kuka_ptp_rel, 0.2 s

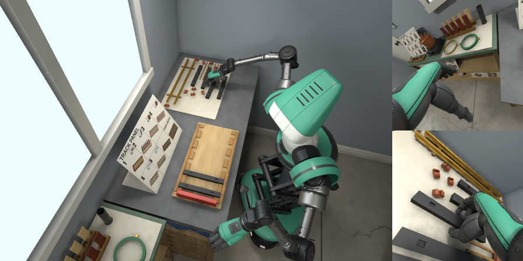R joints 67 123 -72 108 91 -34 23, 379 -624 827, 0 0 -100, 88 -47 0, 21, tips 15 22 124, 16 72 125, 6 43 74, -10 40 66, -21 39 60. L joints 65 56 -2 111 55 -113 25, 515 386 1026, 1 -1 -100, -99 -17 -1, 96, tips 15 12 123, 21 -106 124, 4 -106 125, -13 -107 122, -28 -104 102. Torso joints 135. Base. Camera 662 646 2046, -8 -60 -80, -99 14 0

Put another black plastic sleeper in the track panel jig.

R: GRIP(14.4)
R: SET_thumb({thumb_x -0.1, thumb_y 5.1, thumb_z 0.0})
R: SET_index({index_x -1.0, index_y -3.8, index_z 0.0})
